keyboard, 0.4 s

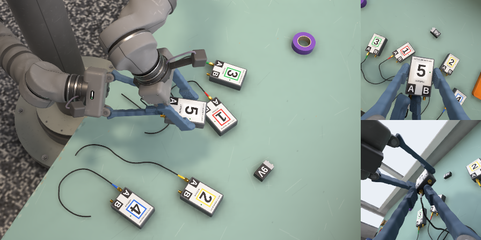R -40 913 485, 99 8 -12, -14 68 -72, 16. L 19 907 462, 42 91 -5, -12 0 -99, 53. Camera 1081, 0 90 44, 100 -1 0

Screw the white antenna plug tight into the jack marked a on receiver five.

R> a40 r10 w4 k4 q1 j1 L> x10
